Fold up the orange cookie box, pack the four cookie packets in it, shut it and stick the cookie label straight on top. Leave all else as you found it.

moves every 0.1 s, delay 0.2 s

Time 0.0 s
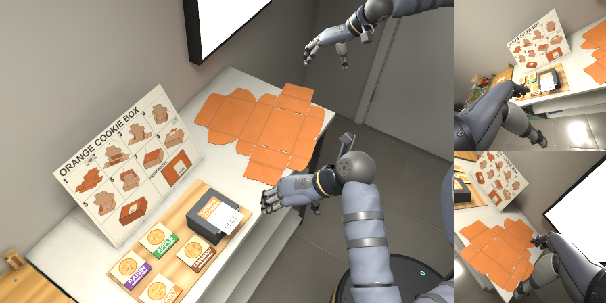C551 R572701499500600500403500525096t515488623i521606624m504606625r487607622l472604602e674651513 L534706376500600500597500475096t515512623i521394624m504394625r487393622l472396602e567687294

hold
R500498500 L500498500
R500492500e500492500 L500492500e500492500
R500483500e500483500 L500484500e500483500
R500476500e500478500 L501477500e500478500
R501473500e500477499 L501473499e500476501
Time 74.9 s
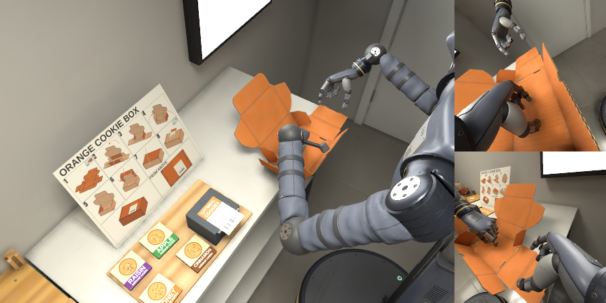C551 R592760512478576439407502537036t515511625i516581626m506544573r490540565l479539559e679740473 L557774469501600500459501409028t516482624i515421625m506457574r491460566l479461560e541732369

R524520476510514495500i499500500e524499443
R514518477508511495500t499495500i499506500m500500501e515498450
R499516478506507496500e507498466 Lt499508500
R484512483504504498500e503499487 Lt499504500i500499501
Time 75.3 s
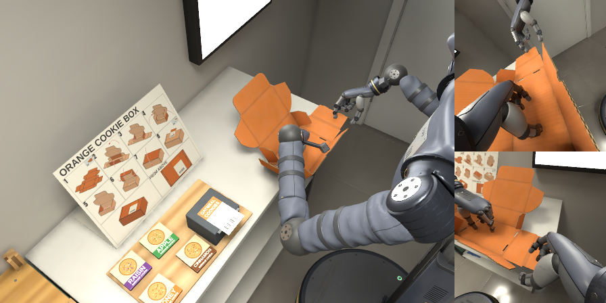C551 R601768503473585455415501553033t515514625i515580626m506544574r490540566l478539559e687740455 L557774469501600500459500409038t515491625i515419625m506457574r491460566l479461560e541732370

R476509489e496502501 Lt500501500i501500501
R473503498 Lt500497500
R474497509 Lt500495500i501502500
R473492513 Lt500493500i500502500
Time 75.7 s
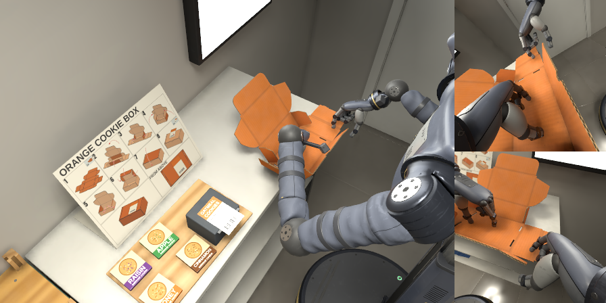C551 R597773495473589463420500560036t515512624i515582625m506543574r490541566l478539560e688740447 L557774469501600500459501409044t515496625i515418626m506457574r491460566l479461560e541732369

R470491512 Lt500491500i500503500
R467492506 Lt500489500i500504500
R467494498t501501500 Lt500487500
R469498488t502502500 Lt500485499i500505499
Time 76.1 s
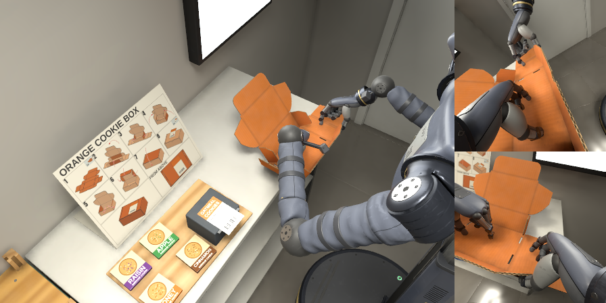C551 R586770499473589462420500559037t514511624i515582625m506543574r490541566l478539560e679744454 L556774469501600501459501409044t515496624i515418626m506457574r491460566l479461560e541732369

R473502480 Lt500483499i500506500
R480506475t503503500e497502494 Lt501482499i501507500
R488509472e509498495 Lt501481499i501508500
R497512474e516496496 Lt501483499i501509500
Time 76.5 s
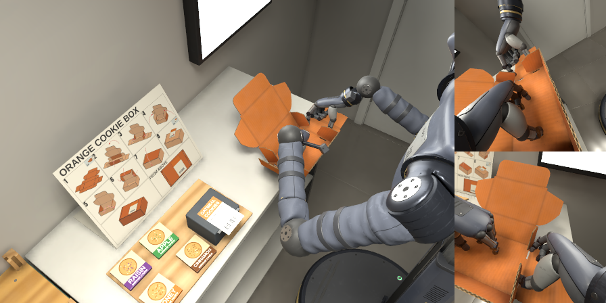C551 R574769495473589462420501559037t513511624i515582625m506543574r490541566l478539560e670747455 L556774468501600500459501409042t514494624i514417625m506457574r491460566l479461560e541732369

R502512478t502500500e516496493 Lt501484499i501510500
R503509486 Li501510500
Rt501499500
R491500503t500497501 Lt501493499i501509499
